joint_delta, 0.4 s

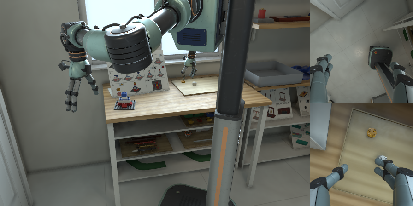R joints -49 76 82 77 -31 118, 250 -642 91, 13 -10 -99, -55 -83 1, 59, tips 0 -38 146, 12 38 146, -12 37 146. L joints -8 79 126 77 -90 125, 368 395 336, 0 0 -100, 0 -100 0, 126, tips 0 75 145, 12 -74 147, -12 -74 147. Torso joints 853. Base. Camera -182 1078 717, 34 -84 -43, -93 -37 -1

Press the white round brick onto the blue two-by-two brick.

R602395338562455348500t500500500i500500500m500500500 L502494499497495498500
